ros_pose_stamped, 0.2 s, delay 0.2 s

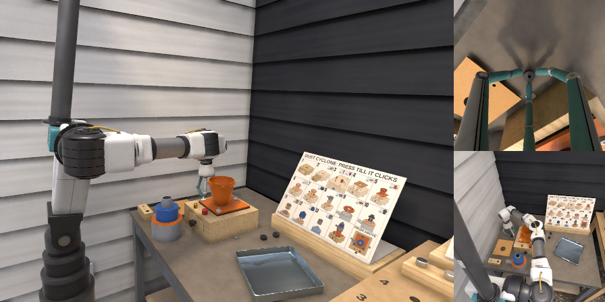R 633 142 24, 3 -8 -100, 32 -94 9, 34, tips 0 -24 199, 20 11 199, -20 11 199. Base. Camera -25 -963 579, 55 81 -22, 83 -56 4
pose: {position: {x: 0.6326, y: 0.1421, z: 0.0236}, orientation: {x: 0.986, y: 0.161, z: 0.009, w: 0.044}}
gripper: {position: 0.0335}
thumb: {thumb_x: 0.0000, thumb_y: -0.0238, thumb_z: 0.1989}
index: {index_x: 0.0197, index_y: 0.0110, index_z: 0.1986}
middle: {middle_x: -0.0204, middle_y: 0.0110, middle_z: 0.1991}
base: {forward: 0.0000, left: 0.0000, turn_left: 0.000}

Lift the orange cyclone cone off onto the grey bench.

pose: {position: {x: 0.6263, y: 0.1447, z: 0.1084}, orientation: {x: 0.988, y: 0.148, z: 0.006, w: 0.039}}
gripper: {position: 0.0867}
thumb: {thumb_x: 0.0000, thumb_y: -0.0518, thumb_z: 0.1998}
index: {index_x: 0.0455, index_y: 0.0257, index_z: 0.1994}
middle: {middle_x: -0.0448, middle_y: 0.0257, middle_z: 0.1999}
base: {forward: 0.0001, left: 0.0000, turn_left: 0.000}
